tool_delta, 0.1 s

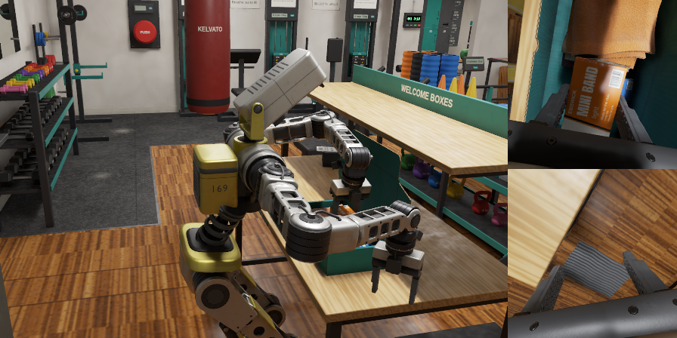R 357 670 1013, 0 100 0, 86 0 -52, 80. L 295 617 1359, -6 97 24, 97 0 24, 59. Base. Camera 750, 1 33 94, 100 -2 0

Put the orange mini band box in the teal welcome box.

L470498508500500500498 B500500500
